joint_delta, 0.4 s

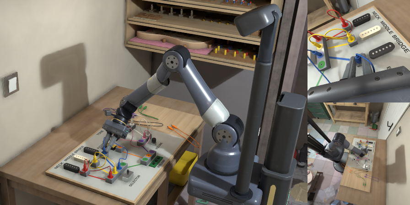R joints -1 48 87 -119 -54 58, 553 163 60, 12 71 -70, 99 -16 1, 17. Torso joints 508. Base. Camera -273 1505 1035, 37 -82 -43, -90 -43 5

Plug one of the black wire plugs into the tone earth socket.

R528434497450449549503 B500500500
